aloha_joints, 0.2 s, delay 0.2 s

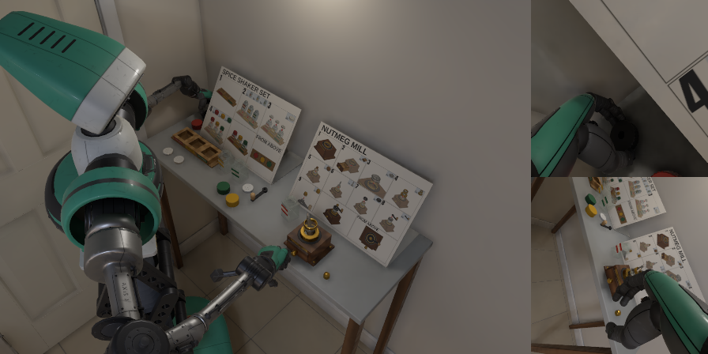R joints -15 88 -13 129 84 -26 -43, 355 -226 1035, 30 -2 -95, 32 94 8, 33, tips 15 23 124, 24 70 125, 6 71 125, -10 40 66, -22 39 59. L joints 3 46 33 47 54 -47 -33, 327 739 895, -1 2 -100, -89 -46 0, 43, tips 16 -17 124, 24 -75 125, 6 -75 126, -10 -40 63, -21 -39 56. Torso joints 436. Base. Camera 164 -871 2051, 18 70 -70, 97 -26 -1
[0.044, 0.796, 0.579, 0.812, 0.944, -0.815, -0.575, 0.45, 0.016, -0.017, 0.124, 0.024, -0.075, 0.125, 0.006, -0.075, 0.126, -0.010, -0.040, 0.063, -0.021, -0.039, 0.056, -0.261, 1.542, -0.230, 2.260, 1.462, -0.452, -0.753, 0.34, 0.015, 0.023, 0.124, 0.024, 0.070, 0.125, 0.006, 0.071, 0.125, -0.010, 0.040, 0.066, -0.022, 0.039, 0.059, 0.436, 0.000, 0.000, 0.000]

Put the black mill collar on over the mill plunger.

[-0.100, 0.787, 0.655, 1.010, 0.928, -0.889, -0.465, 0.29, 0.017, -0.041, 0.120, 0.023, -0.062, 0.123, 0.006, -0.062, 0.121, -0.010, -0.040, 0.059, -0.020, -0.040, 0.054, -0.264, 1.551, -0.231, 2.261, 1.467, -0.442, -0.753, 0.34, 0.015, 0.023, 0.124, 0.024, 0.070, 0.125, 0.006, 0.071, 0.125, -0.010, 0.040, 0.066, -0.021, 0.040, 0.059, 0.436, 0.000, 0.000, 0.000]
